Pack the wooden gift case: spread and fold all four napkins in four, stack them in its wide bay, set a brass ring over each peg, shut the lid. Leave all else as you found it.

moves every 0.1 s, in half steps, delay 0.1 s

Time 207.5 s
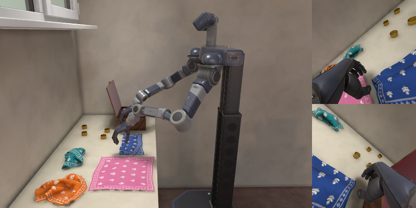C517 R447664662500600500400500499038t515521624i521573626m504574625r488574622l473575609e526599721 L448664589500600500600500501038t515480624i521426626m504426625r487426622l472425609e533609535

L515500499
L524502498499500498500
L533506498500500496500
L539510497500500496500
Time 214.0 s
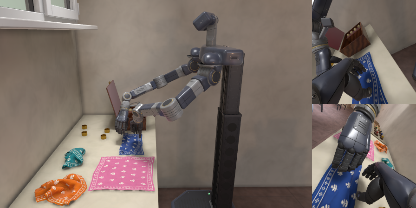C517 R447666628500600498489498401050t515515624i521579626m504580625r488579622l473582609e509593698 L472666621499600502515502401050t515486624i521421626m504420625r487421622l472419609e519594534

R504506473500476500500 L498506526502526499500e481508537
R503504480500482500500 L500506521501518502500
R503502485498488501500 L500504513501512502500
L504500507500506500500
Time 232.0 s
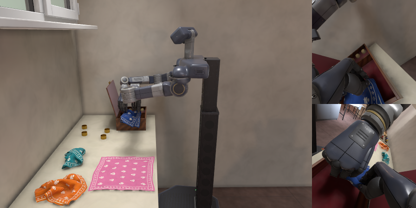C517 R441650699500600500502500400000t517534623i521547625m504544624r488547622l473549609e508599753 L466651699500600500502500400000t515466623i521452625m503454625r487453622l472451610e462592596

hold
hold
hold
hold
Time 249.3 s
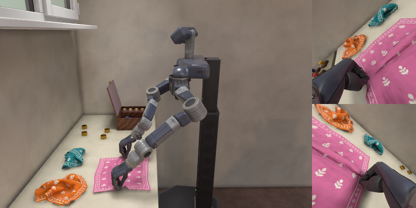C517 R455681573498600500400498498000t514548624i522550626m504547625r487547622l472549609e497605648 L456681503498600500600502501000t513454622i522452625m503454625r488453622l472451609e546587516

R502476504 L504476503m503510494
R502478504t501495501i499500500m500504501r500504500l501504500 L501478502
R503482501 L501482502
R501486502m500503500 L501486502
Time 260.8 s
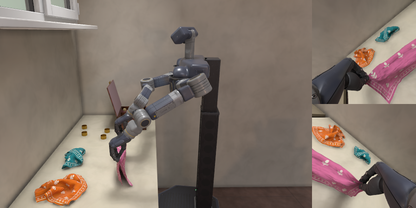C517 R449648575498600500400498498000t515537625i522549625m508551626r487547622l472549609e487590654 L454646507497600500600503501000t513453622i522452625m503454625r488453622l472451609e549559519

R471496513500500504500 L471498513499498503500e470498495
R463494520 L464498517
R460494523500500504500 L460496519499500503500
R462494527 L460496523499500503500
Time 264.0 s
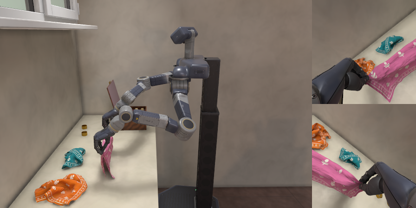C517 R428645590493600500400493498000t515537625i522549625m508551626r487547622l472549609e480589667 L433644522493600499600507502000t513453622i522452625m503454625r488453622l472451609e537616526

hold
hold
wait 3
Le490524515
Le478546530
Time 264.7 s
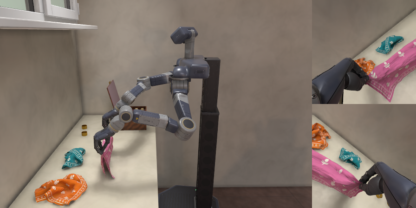C517 R428645590493600500400493498000t515537625i522549625m508551626r487547622l472549609e480589667 L433644522493600499600507502000t513453622i522452625m503454625r488453622l472451609e537618527

Le472554537
Le469550539
Le468544542
Le467538540
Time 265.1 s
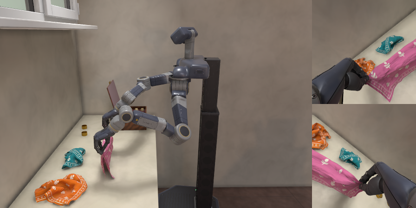C517 R428645590493600500400493498000t515537625i522549625m508551626r487547622l472549609e480589667 L433644522493600500600507502000t513453622i522452625m503454625r488453622l472451609e530629535

Le467534540
Le464530539
Le464526539
Le463522538
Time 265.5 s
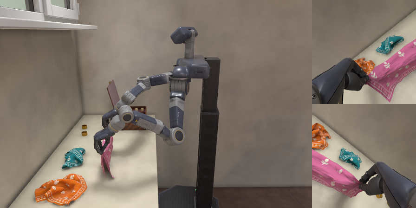C517 R428645590493600500400493498000t515537625i522549625m508551626r487547622l472549609e480589667 L433644522493600500600507502000t513453622i522452625m503454625r488453622l472451609e523636544

Le465520537
Le465516537
Le464512535
Le466510534
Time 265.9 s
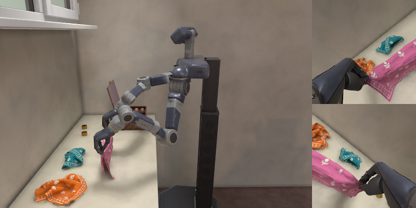C517 R428645590493600500400493498000t515537625i522549625m508551626r487547622l472549609e480589667 L433644522493600500600507502000t513453622i522452625m503454625r488453622l472451609e516640552

Le466508534
R500498504 L502496504e470504529
R499496512 L501494511e483502518
R498494522 L500492521
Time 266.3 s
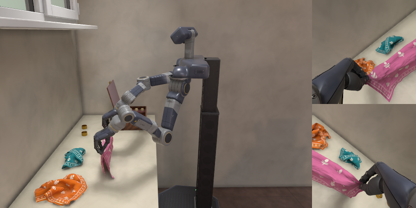C517 R428645591493600500400493498000t515537625i522549625m508551626r487547622l472549609e480589668 L433644523493600500600507502000t513453622i522452625m503454625r488453622l472451609e510641558

R497492533 L496490534
R496490543 L493488542501500502500
R493490551499500503500e485492549 L492486549
R492490557 L492486557499500503500
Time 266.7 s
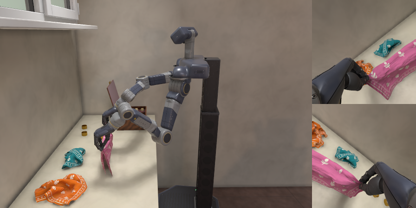C517 R426644599492600500400492499000t515537625i522549625m508551626r487547622l472549609e477589677 L431642531492600500600508502000t513453622i522452625m503454625r488453622l472451609e510642561

R492490557 L493488558499500503500
R492490557 L493490558
R494492557501500502500 L493490558501500502500
R495494559e496494556 L494492557
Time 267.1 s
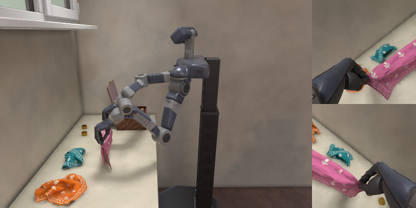C517 R424642611491600500400491498000t515537625i522549625m508551626r487547622l472549609e475588689 L429640543491600500600509502000t513453622i522452625m503454625r488453622l472451609e510644565

R497498558501500502500 L495494559501500502500
R497496558 L495494559499500503500
R497498558499500503500 L497498558
R497500558 L499500557501500502500
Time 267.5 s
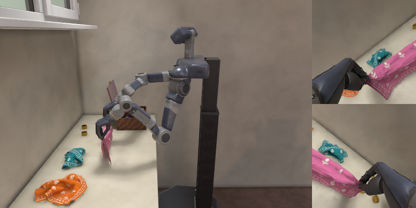C517 R422642625489599500401489499000t515537625i522549625m508551626r487547622l472549609e475588701 L427639558489599499599511502000t513453622i522452625m503454625r488453622l472451609e510646570

R499502557e508500553 L497500558
R499502557e509496550 L498500560499502503500
R497502558501500502500e512500552 L500502559
R500504559e514502552 L500504559501500502500
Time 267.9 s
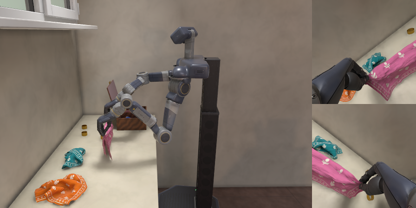C517 R421642636488599500401488499000t515537625i522549625m508551626r487547622l472549609e477588713 L426640568488599499599512502000t513453622i522452625m503454625r488453622l472451609e512647574

R502506558499500503500 L500504559
R499508557 L502506558499500503500
R499510557501500502500 L502508558500500504500
R505512556501500502500e521502548 L507510555500500504500
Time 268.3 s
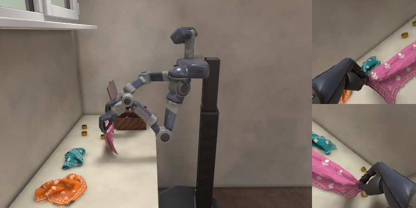C517 R421644649487599500401487499000t515537625i522549625m508551626r487547622l472549609e481590724 L426641581486599500599514502000t513453622i522452625m503454625r488453622l472451609e513649578

R517514550500500504500 L521514548
R531518540 L536518537499500503500
R544520527499500503500 L546520523500500504500
R551520516500500504500 L554518512
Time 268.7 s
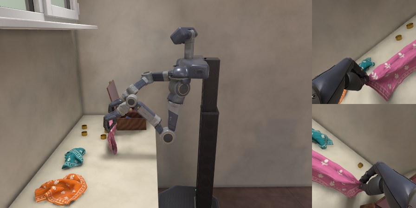C517 R426648658484599500401484498000t515537625i522549625m508551626r487547622l472549609e486592733 L432645590483599499599517502000t513453622i522452625m503454625r488453622l472451609e523652582

R556518507e516516517 L558516503500500504500
R556516504502500504500e513514511 L557518501
R556518502e511516508 L555520500499500503500
R555522500499500503500e512518510 L553524501499500503500
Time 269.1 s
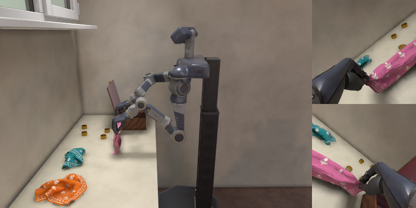C517 R438652659481598500402481498000t515537625i522549625m508551626r487547622l472549609e490596736 L444649590481598499598519502000t513453622i522452625m503454625r488453622l472451609e540653590

R552526499499500503500e512524505 L550530500
R548530501500500504500e512524505 L547536500501500502500
R547534502e513526502 L546538501500500504500
R546538501499500503500e512526501 L543540500500500504500
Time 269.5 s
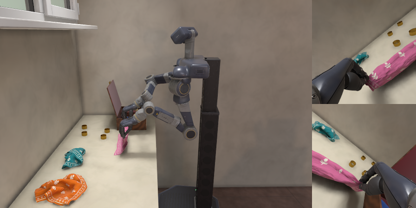C517 R450660659479598500402479498000t515537625i522549625m508551626r487547622l472549609e492601737 L455658591478598499598522502000t513453622i522452625m503454625r488453622l472451609e558649600

R545540499500500504500 L541542501500500504500e579464526
R543540500500500504500 L540544499500500504500e578462506
R540540499500500504500 L538546500500500504500e575462487
R538540500500500504500 L536544499500500504500e564464479
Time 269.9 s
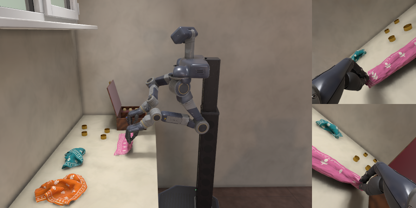C517 R457668659476597499403476498000t515537625i522549625m508551626r487547622l472549609e495608737 L463666591475597499597525502000t513453622i522452625m503454625r488453622l472451609e575641602

R534538500 L532540501e550468487
R530532500501500502500 L527534499e535476497
R521524500 L521526500e523484501
R513514500 L514516501
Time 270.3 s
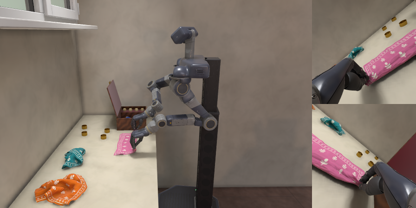C517 R463675659474597500403474498000t515537625i522549625m508551626r487547622l472549609e497612736 L468674591474597499597526502000t513453622i522452625m503454625r488453622l472451609e583635600

R507506501
L504502498
R502500499
hold
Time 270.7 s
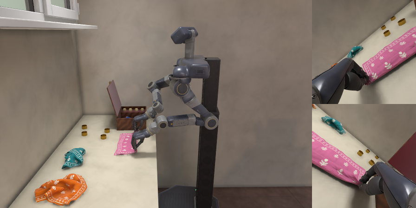C517 R464676659474597500403474498000t515537625i522549625m508551626r487547622l472549609e497613736 L469675591474597499597526502000t513453622i522452625m503454625r488453622l472451609e584634600

hold
hold
R501498497
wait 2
R504496500 L504496498
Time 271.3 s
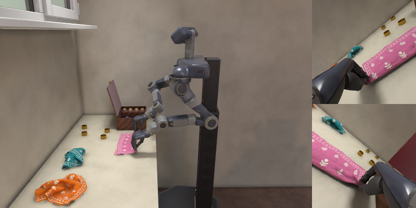C517 R464676659474597500403474498000t515537625i522549625m508551626r487547622l472549609e497613735 L469675591474597499597526502000t513453622i522452625m503454625r488453622l472451609e584634600

R509492500t505537482i497483492m497490494r500503500l499503500 L504492498t506476486i498515492m502506495r499496501l499497501
Rt502514494i499501499m497503498r500511500l498511501 L504494500t504497497i500497500m500492500r499489501l498488501
Rt501491499i500517500m497516499r500520500l499522500 Lt502519502i501482500m500479500r499480500l498479501
Rt501483499r500521500 Lt501526503i501481500m500479501r500480500l501482500
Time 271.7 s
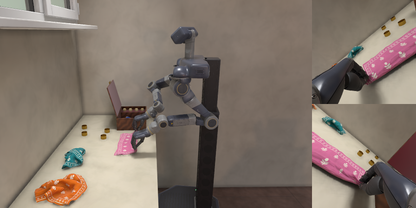C517 R465675659474597500403474498000t514540624i522554626m504556625r487557622l471559610e497613735 L469674591474597499597526502000t514455621i522446626m503447625r487443622l470441610e585634600

Rt501478500i499521499m500517500r500514500l501512499 Lt501523503m501483500l501489499
Rt500487500i499511500m500509500r500507500l502507499 Li499491500m501491500r501492500l502493499
Rt500497500i499505500m500504500
hold
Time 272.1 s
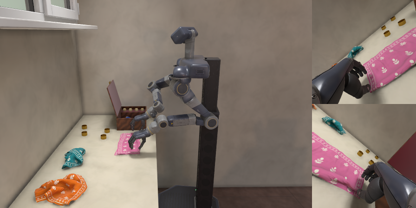C517 R465675659474597500403474498036t515521624i521572625m504572625r487571622l472573609e497613735 L469674591474597499597526502033t515477624i521429625m504429625r487428622l472427610e585634600

hold
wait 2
Re511510503
Re538536511
Re562558514
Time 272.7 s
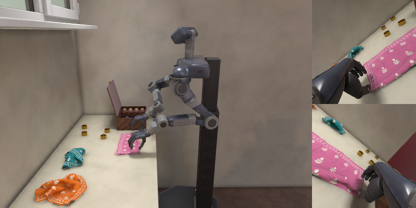C517 R465675659474597500403474498034t515522624i521571625m504571625r487572622l473574609e501616737 L469674591474597499597526502035t515478624i521429625m504428625r488428622l472426609e585634600

Re574566510
Re577564504
Re578560497
Re578556490
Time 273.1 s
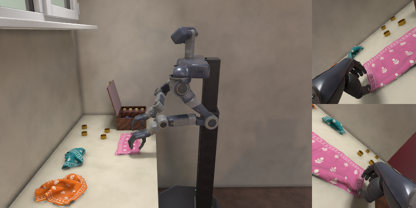C517 R465675659474597500403474498034t515522624i521571625m504571625r487572622l473574609e517630738 L469674591474597499597526502035t515478624i521429625m504428625r488428622l472426609e585634600

Re579552483
Re577548475
Re575542471
Re572538466
